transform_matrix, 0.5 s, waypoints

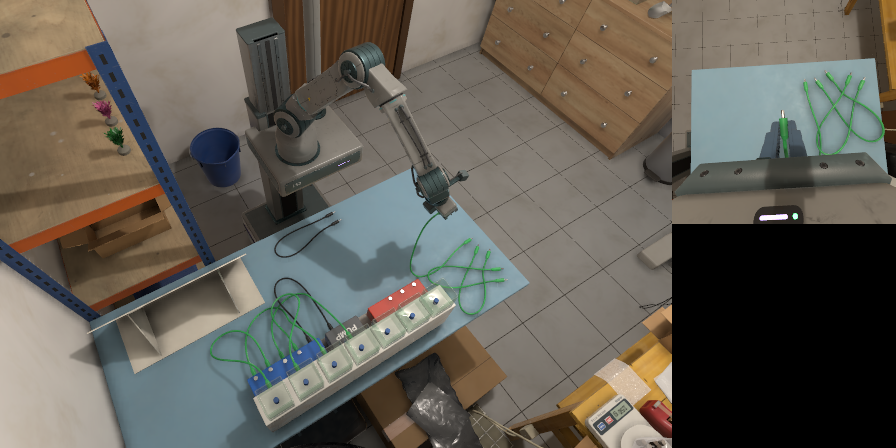R 578 233 199, 0 42 -91, 100 2 1, 11. Base. Camera 1020 -444 1266, -45 29 -84, 52 85 2
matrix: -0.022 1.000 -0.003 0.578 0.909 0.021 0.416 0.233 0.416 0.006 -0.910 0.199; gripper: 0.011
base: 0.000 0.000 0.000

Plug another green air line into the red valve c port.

matrix: 0.512 0.826 0.233 0.542 0.753 -0.563 0.339 0.133 0.412 0.002 -0.911 0.251; gripper: 0.000
